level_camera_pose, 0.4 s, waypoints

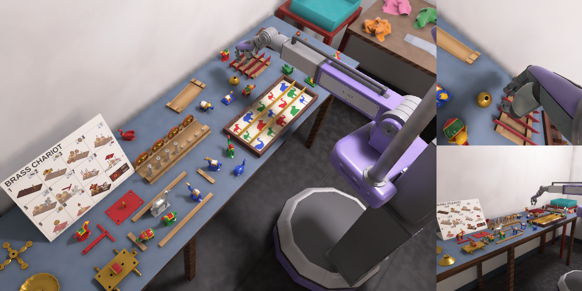R 181 1263 1387, 0 100 0, -77 0 64, 17, tips 15 31 122, 24 63 123, 6 63 123, -9 31 78, -18 32 70. Base. Camera 1405, 4 82 57, 100 -5 0
R545816597500600500423500564017t500500500i500500500m500500500r500500500l500500500 B500500500

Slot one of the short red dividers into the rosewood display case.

R545816597500600500423500564018m499501501r500500499 B509410500
